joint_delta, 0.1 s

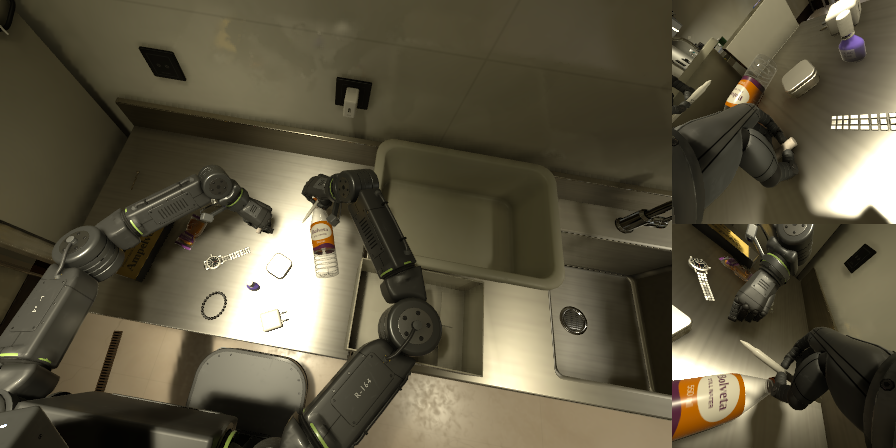R joints 88 42 -88 74 111 -61 -41, 612 -176 907, 0 0 -100, 41 91 0, 0, tips 15 29 91, 16 46 91, 6 37 52, -8 36 47, -18 35 43. L joints 72 13 -76 62 103 -70 -63, 550 -29 811, 0 0 -100, 24 97 0, 4, tips 15 -26 91, 15 -48 91, 5 -38 52, -8 -36 47, -18 -35 43. Torso joints 633. Base. Camera 251 -253 1666, 38 2 -92, 16 -99 5

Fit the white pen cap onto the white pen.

Rt501506498i501494496m500500500r500499500l500500500 L490492500481500498471496t500496499i501505497m500500500r500500500l500500500 B500500500
